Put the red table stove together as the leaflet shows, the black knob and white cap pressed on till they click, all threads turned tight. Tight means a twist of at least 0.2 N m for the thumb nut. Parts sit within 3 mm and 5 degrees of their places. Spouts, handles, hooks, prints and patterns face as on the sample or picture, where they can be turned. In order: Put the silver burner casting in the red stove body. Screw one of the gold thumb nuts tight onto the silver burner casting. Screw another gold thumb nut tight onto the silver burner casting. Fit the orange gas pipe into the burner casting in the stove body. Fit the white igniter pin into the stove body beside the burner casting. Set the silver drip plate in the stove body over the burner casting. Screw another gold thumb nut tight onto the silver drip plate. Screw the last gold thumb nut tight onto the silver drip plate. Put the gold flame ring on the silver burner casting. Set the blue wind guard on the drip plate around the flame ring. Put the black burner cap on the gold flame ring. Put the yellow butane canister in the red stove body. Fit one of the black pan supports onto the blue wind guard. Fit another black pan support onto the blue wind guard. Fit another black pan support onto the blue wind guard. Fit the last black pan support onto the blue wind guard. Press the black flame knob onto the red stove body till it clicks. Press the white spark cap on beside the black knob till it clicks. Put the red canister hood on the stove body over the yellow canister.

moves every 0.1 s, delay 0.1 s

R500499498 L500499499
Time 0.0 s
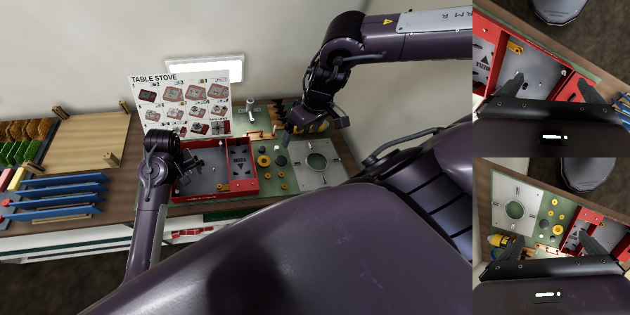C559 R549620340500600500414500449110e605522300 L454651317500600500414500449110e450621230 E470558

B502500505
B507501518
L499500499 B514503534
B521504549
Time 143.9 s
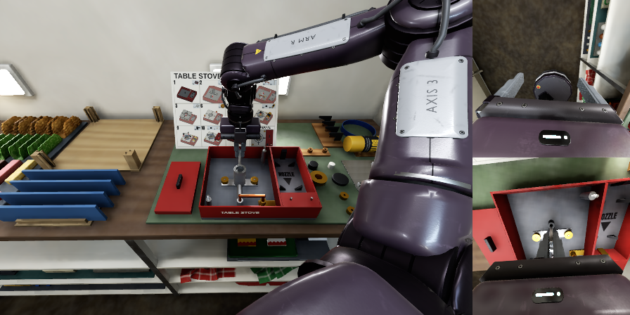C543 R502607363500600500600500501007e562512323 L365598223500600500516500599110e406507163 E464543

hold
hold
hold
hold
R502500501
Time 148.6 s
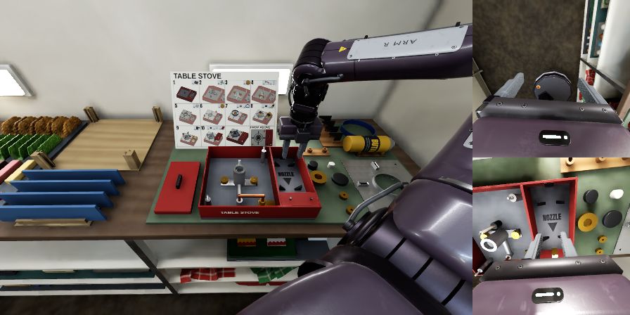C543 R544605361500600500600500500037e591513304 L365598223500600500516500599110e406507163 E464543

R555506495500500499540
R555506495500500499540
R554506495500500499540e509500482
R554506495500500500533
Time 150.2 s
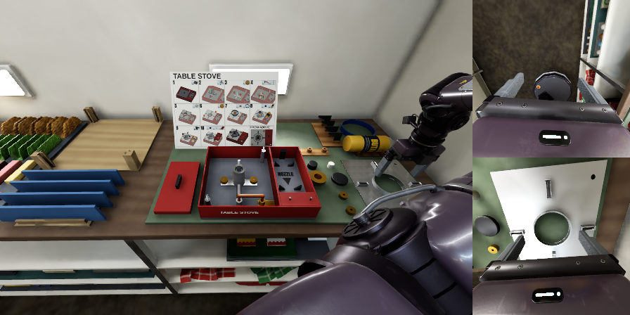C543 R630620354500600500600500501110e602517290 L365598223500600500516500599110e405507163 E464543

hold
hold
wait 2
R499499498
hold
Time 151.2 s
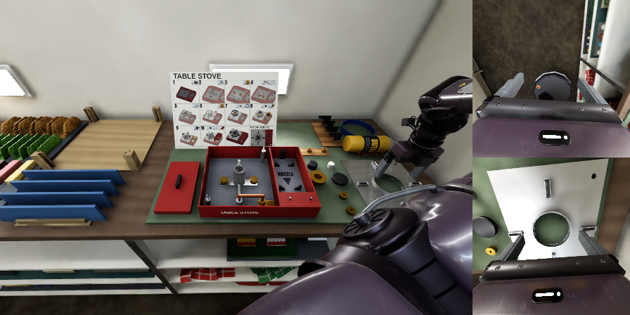C543 R630621354500600500600500501110e602518290 L365598223500600500516500599110e405507163 E464543

R501519497
R500516498
R500511498
R500505498
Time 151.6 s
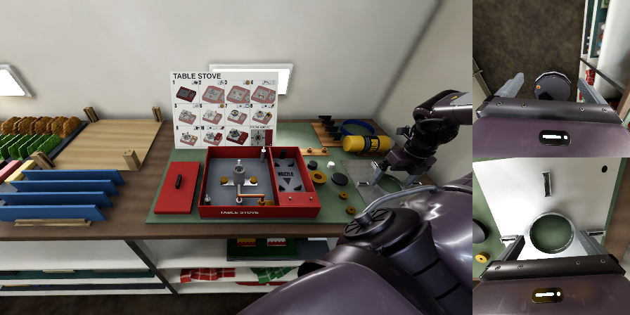C543 R630630353500600500600500501110e604521291 L365598223500600500516500599110e405507163 E464543

hold
hold
R500499499501500500460
R500499499500500500460
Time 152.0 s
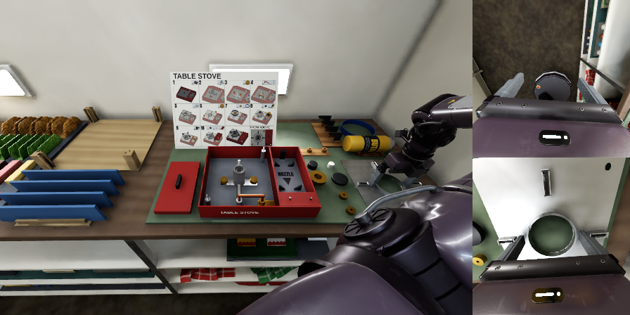C543 R630631353500600500600500501110e604522292 L365598223500600500516500599110e405507163 E464543

R500499499500500500460
R500499499500500500460
R499499499500500500490
R500499499500500500490
R500499499500500500490
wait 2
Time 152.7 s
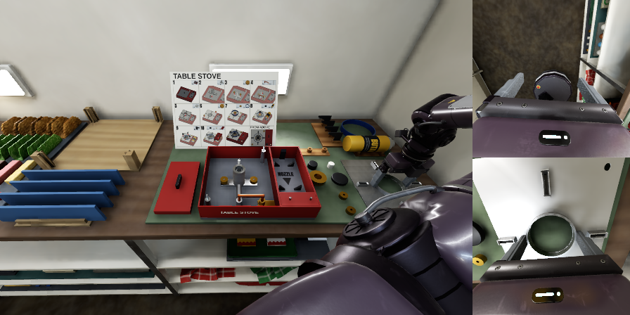C543 R630631353500600500600500501098e604522292 L365598223500600500516500599110e405507163 E464543

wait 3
R500490499
R499479499
R496466499
R491459498
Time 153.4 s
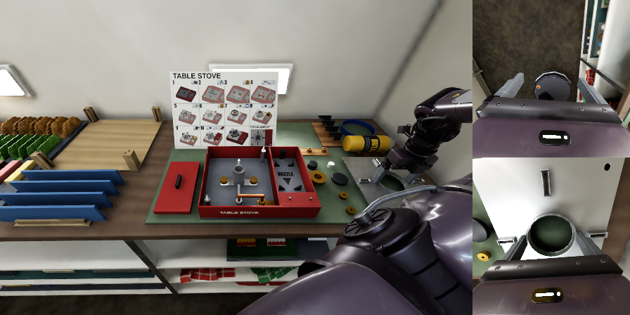C543 R630626353500600500600500501098e603520290 L365598223500600499516501599110e405507163 E464543

R477462499e494483487
R464471499e496487487
R454482500e497490489
R449490500e498494493
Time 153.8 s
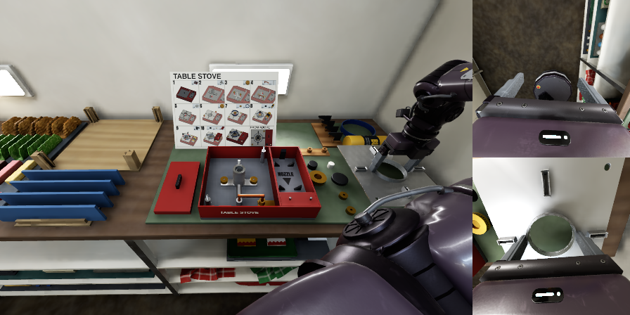C543 R618612353501600500600499500098e600512285 L365598223500600500516500599110e405507163 E464543

R447493500e499497496
R447493499e499499499
R447493499e499500503
R446494499
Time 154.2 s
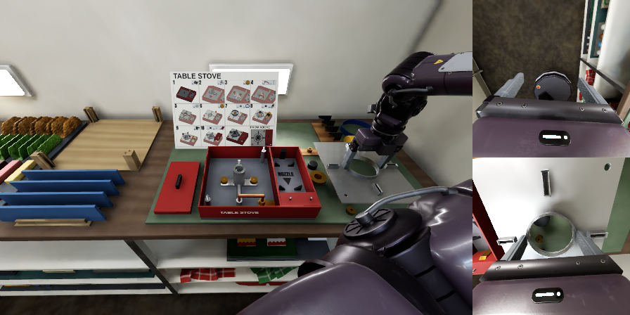C543 R595609353501600500600499500098e600510283 L365598223500600499516501599110e405507163 E464543

R446494499
R447494500
R447494500
R447493499
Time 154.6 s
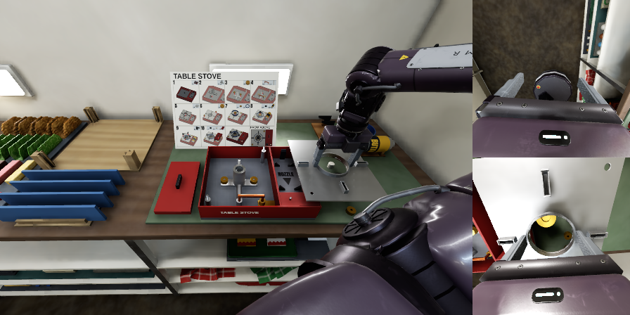C543 R571607354501600500600499500098e599512287 L365598223500600499516500599110e405507163 E464543

R447493499
R448493500e484498525
R447494500e476489524
R446493500e472489525
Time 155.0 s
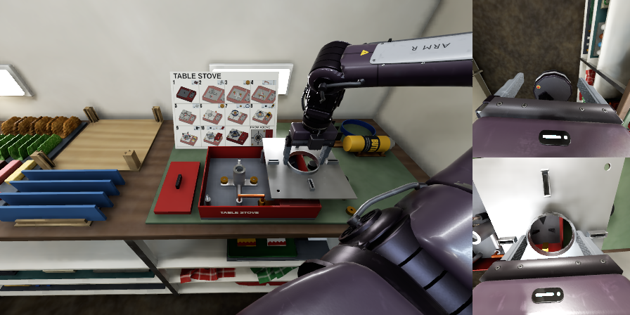C543 R548605354501600500600499500098e595513298 L365598223500600499516501599110e405507163 E464543

R446493500e470491525
R447493500e469494525
R447493500501500501500
R448493500
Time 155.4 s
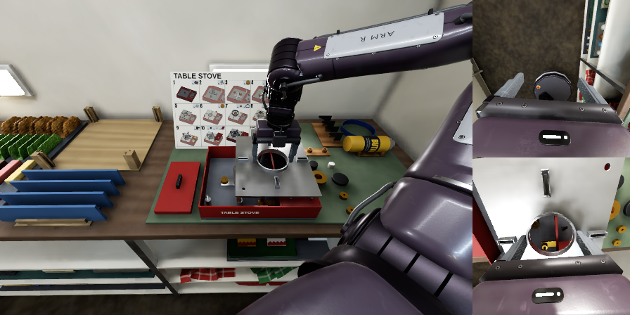C543 R524603354501600500600499500098e583509309 L365598223500600499516500599110e406507163 E464543

R451495500e463495519
R457498500e470506522
R473506500e480509518
R488511500e488507511
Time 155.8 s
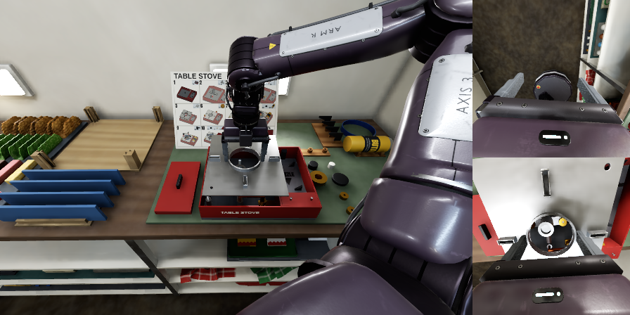C543 R504602354501600500600499500098e568508317 L365598223500600500516500599110e406507163 E464543

R497508500
hold
hold
hold
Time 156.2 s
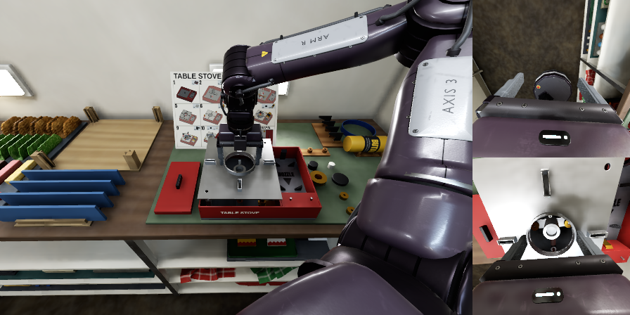C543 R502606354500600501600500500098e565510320 L365598223500600500516500599110e406507162 E464543

hold
hold
R502498500
hold
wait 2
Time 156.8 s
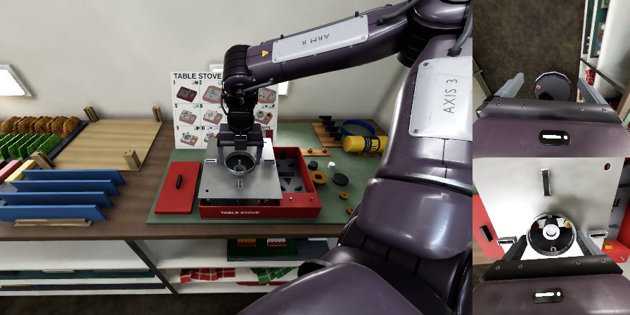C543 R502606354500600501600500500098e566510320 L365598223500600500516500599110e406507163 E464543

R501500499
R501502498499500500500
R502504498
R501504498
R501504498
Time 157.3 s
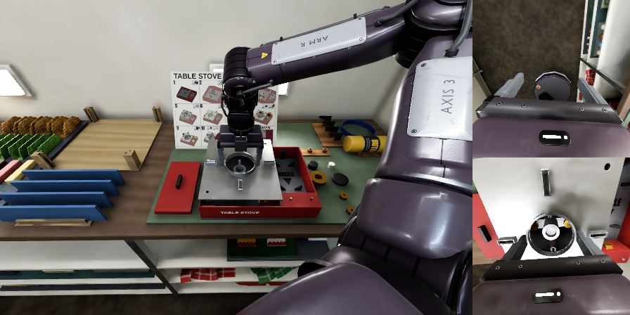C543 R503607354500600500600500500098e565511320 L365598223500600500516500599110e406507163 E464543

R501504499
R501504499
R501504499
R501504499
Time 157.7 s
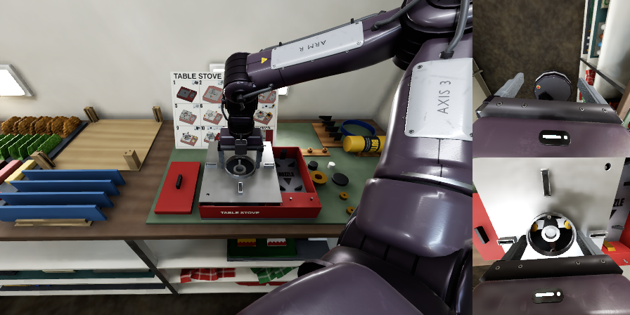C543 R503609354500600500600500500098e565512321 L365598223500600500516500599110e406507163 E464543

R501504499
R501504499
R501504499
R501504499
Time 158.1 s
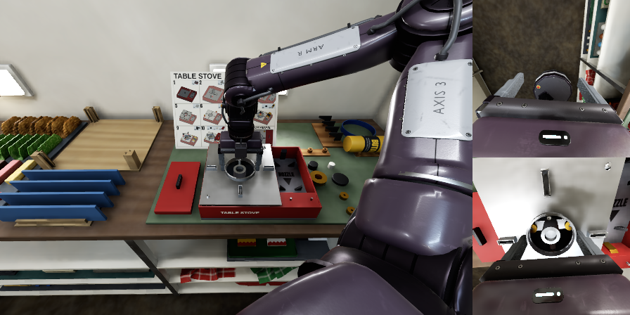C543 R503612353500600500600500500098e565512322 L365598223500600500516500599110e406507162 E464543

R501504499
R501503499
R501501500
hold
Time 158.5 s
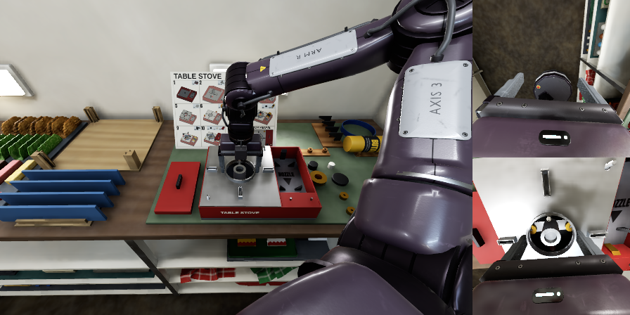C543 R503614353500600500600500500098e565513323 L365598223500600500516500599110e406507163 E464543

hold
R501499500
hold
hold
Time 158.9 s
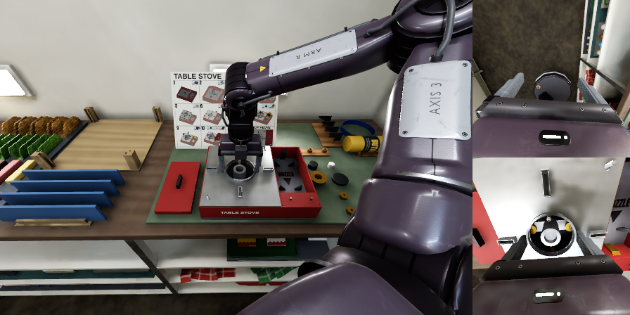C543 R503614354500600500600500500098e565513323 L365598223500600500516500599110e406507163 E464543

hold
R501498499
hold
hold
hold
R501499499500500500512
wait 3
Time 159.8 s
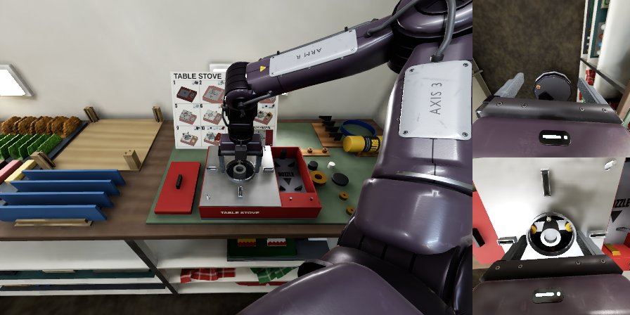C543 R503614353500600500600500500100e565513323 L365598223500600500516500599110e406507163 E464543

hold
R501500500
R501499500
R501493499
R501485499
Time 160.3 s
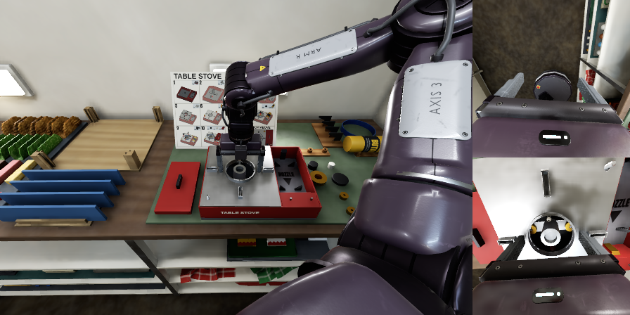C543 R503613354500600499600500500110e565513323 L365598223500600500516500599110e406507163 E464543

R504478498
R509474497
R522481493
R536492489500500500460
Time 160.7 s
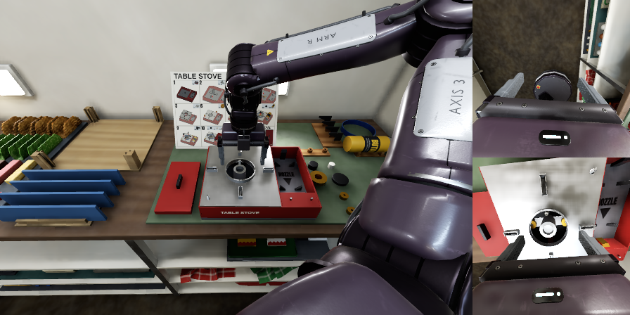C543 R505604353500600500600500500110e568510319 L365598223500600500516500599110e406507163 E464543

R546499487500500500460e539509483
R550504486500500500460e539508477
R551506485e535504471
R550506484e530499466
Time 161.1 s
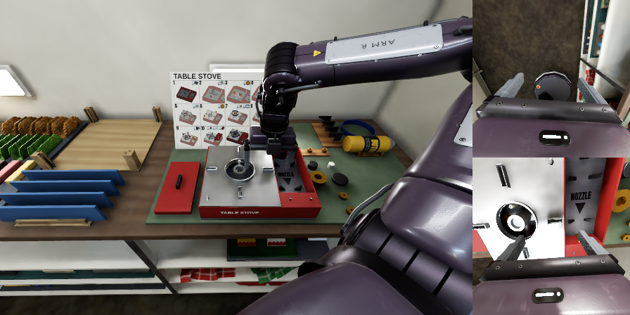C543 R525604347499600500600501500101e585513311 L365598223500600500516500599110e406507163 E464543

R550505484500500499460e525495462
R551505484500500499466e522495460
R551505484
R552506484e516499459
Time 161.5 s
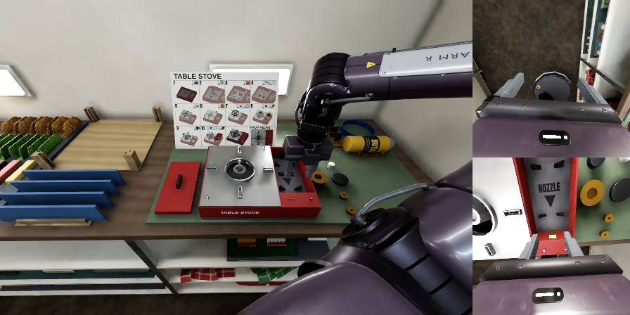C543 R547607341499600500600501501046e598513294 L365598223500600500516500599110e406507163 E464543

R551506484e512499460
R550506485e512503462
R551506485e509504465
R550507485e510508467
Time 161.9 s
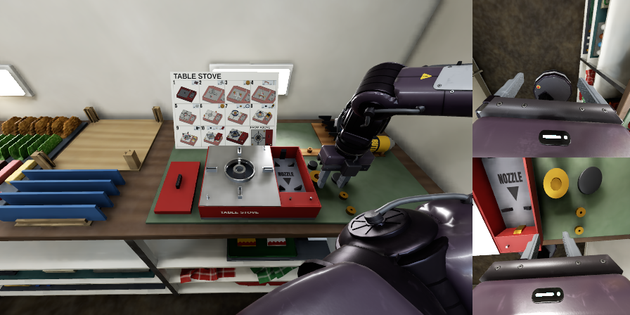C543 R569609334499600500600501500046e604513275 L365598223500600500516500599110e405507163 E464543

R543514486e508509477
R535522489
R521524493
R508521497
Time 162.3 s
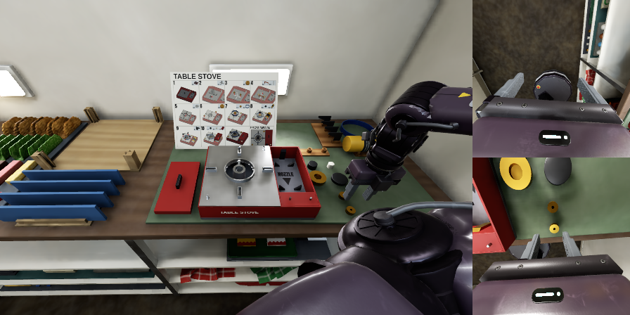C543 R586617329500600500600500500046e606516265 L365598223500600500516500599110e405507164 E464543

R502513499
hold
hold
hold
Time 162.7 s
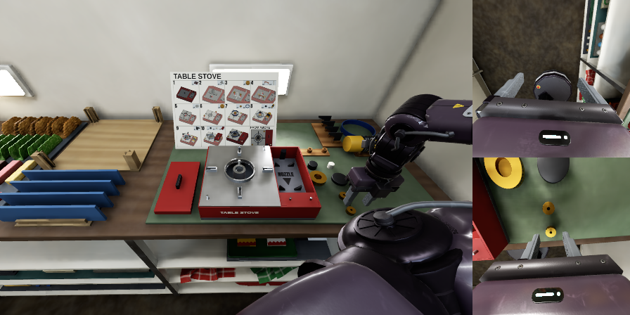C543 R587622329500600499600500500046e607517266 L365598223500600500516500599110e405507163 E464543

R500499499
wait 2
R499500499
hold
R500499499
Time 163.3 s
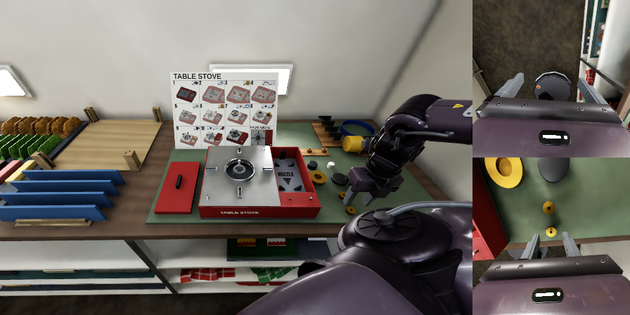C543 R587622328500600500600500500046e607517266 L365598223500600500516500599110e405507163 E464543

hold
hold
R501506498
R501514498
R501518498501500500500
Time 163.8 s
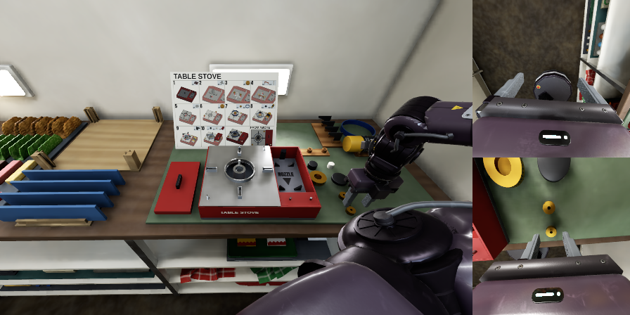C543 R587624328500600500600500500046e607517266 L365598223500600500516500599110e405507163 E464543

R500519498
R500516498
R501512499
R501506499
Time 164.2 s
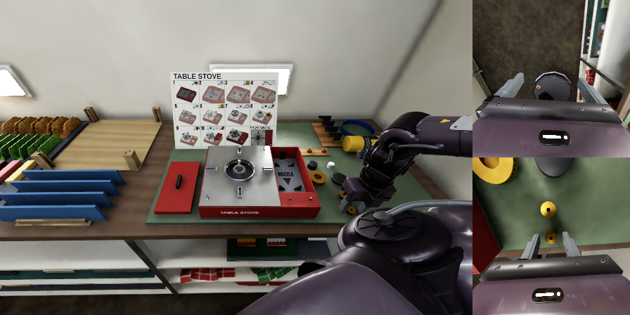C543 R587631328500600500600500500046e608520269 L365598223500600500516500599110e405507163 E464543

hold
hold
R500499499500500500460
R500499499500500500460
R500500499500500500460
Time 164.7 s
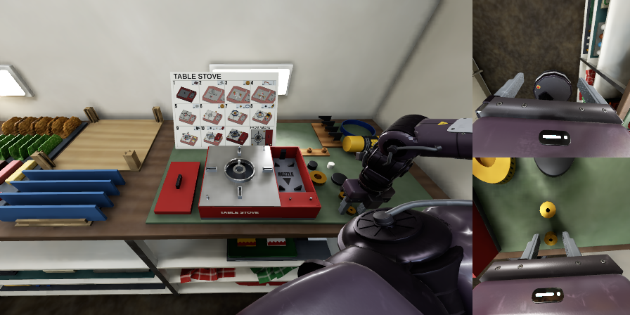C543 R587632328500600500600500500046e609520270 L365598223500600500516500599110e405507163 E464543

hold
R500500499500500500470
R501499499
hold
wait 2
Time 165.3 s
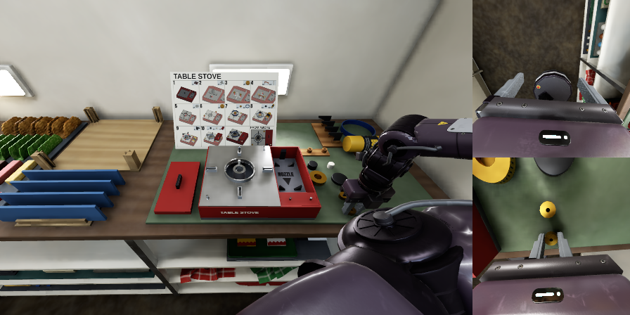C543 R587632328500600500600500500025e609520270 L365598223500600500516500599110e405507163 E464543

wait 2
R500491499
R500481499
R498473500500499500500e498494487
R495470499500496500500
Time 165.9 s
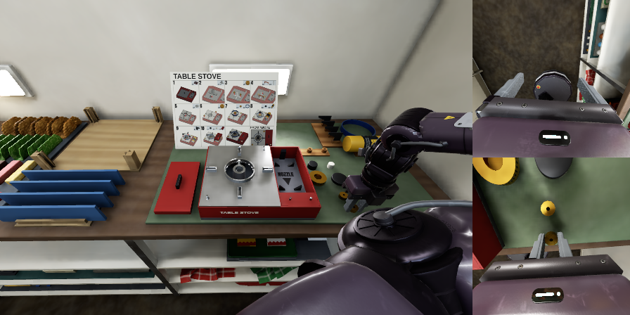C543 R587627328500600500600500500025e608519268 L365598223500600500516500599110e405507163 E464543

R486472499500488500500e498497492
R475475499500479500500e503506499
R463477500500470500500e504507508
R455479500499463500500e501500517
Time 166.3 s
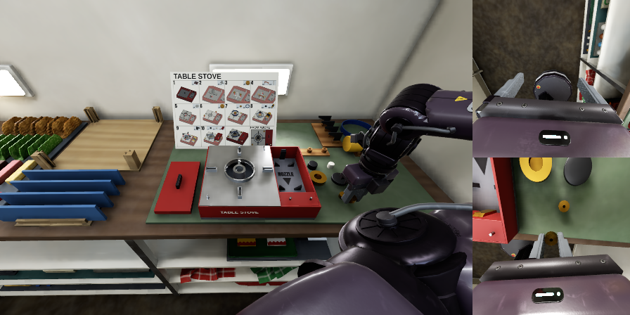C543 R579615328500600501597499524025e608518264 L365598223500600500516500599110e405507163 E464543

R451481499499461500500e495494524
R450482499499460501500
R450484499500460501500e493497533
R450486500500460501500e486489534
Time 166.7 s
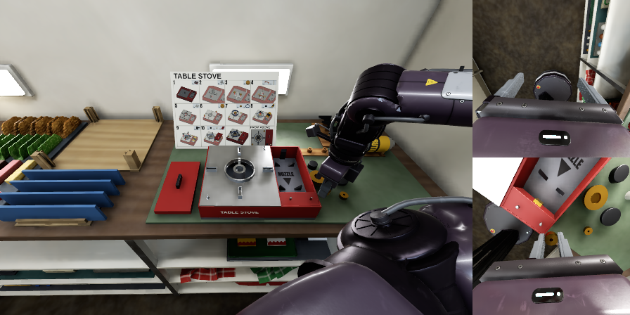C543 R557606328500600500566500575025e607517274 L365598223500600499516500599110e405507163 E464543

R449490500500460501500e479484537
R447493499500460501500e476488541
R446495500500460501500e472490542
R447497501500461501500e466489540
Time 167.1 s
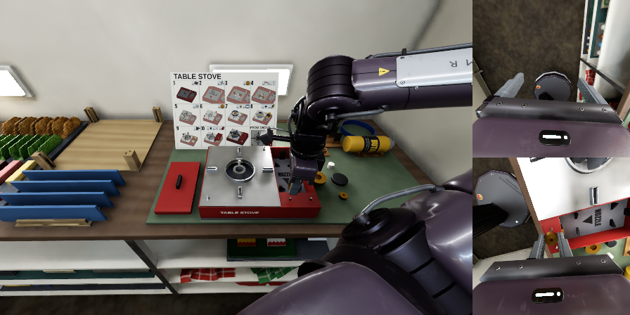C543 R534603328500600500510500599025e599512290 L365598223500600500516500599110e405507163 E464543

R447498501500461501500
R447498501500460501500
R447498500500460501500e454490529
R447499500501461501500e458504535
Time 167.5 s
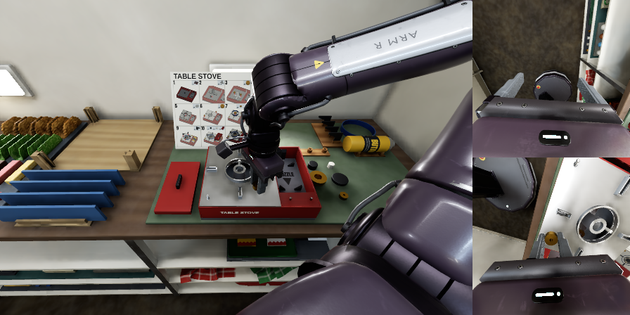C543 R511602328501600500451501587025e580504305 L365598223500600500516500599110e406507163 E464543

R447499501501461501500e457509534
R449499501500462501500e456510529
R456500500500467501500e461511523
R466503500500474501500e468510517
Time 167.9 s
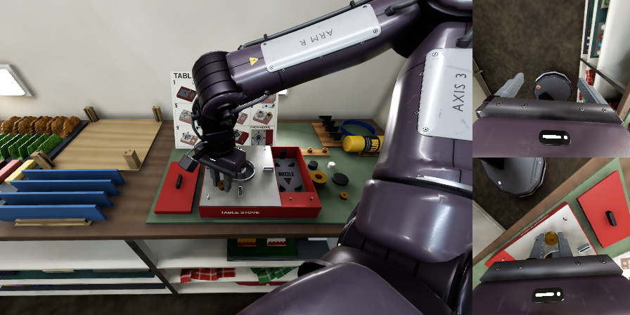C543 R488602328500600500411500546025e562507319 L365598223500600500516500599110e406507163 E464543

R480509500500484501500e479508512
R492514500500493501500
R499510500
hold
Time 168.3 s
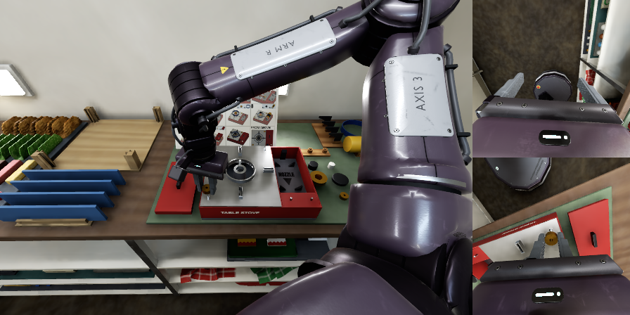C543 R480607328500600500404500526025e552511324 L365598223500600500516500599110e406507163 E464543

hold
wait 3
R502499500
hold
R502500500
